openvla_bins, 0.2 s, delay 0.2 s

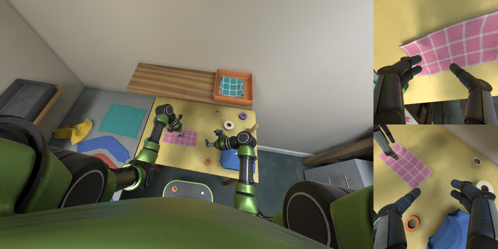R 153 76 866, -32 -18 93, 80 -58 16, 59, tips 0 -39 146, 12 38 147, -12 37 147. L -79 56 967, -7 41 91, 84 51 -16, 54, tips 0 36 146, 12 -35 147, -12 -35 147. Base. Camera 957, 0 -46 -89

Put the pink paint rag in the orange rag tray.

131 126 124 130 123 140 120 128 128 128 128 128 128 128 128 128 135 133 137 127 122 107 107 128 128 128 128 128 128 128 128 128 128 128 128
